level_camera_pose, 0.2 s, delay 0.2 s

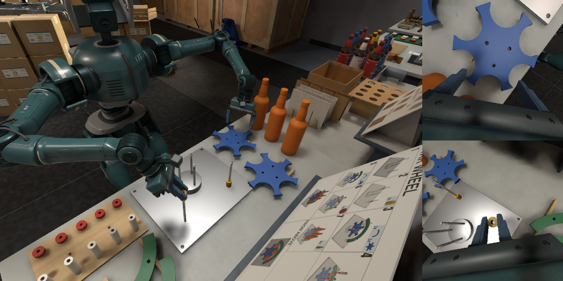R -65 554 402, 56 83 0, -1 0 -100, 20. L 161 646 879, -8 99 -15, -90 0 44, 110. Base. Camera 724, 2 65 76, 100 -3 0
R484638350556583500499500400020 L540662470492599485410500544110 B500500500

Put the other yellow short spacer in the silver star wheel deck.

R484645350556583500499500400000 L540661470
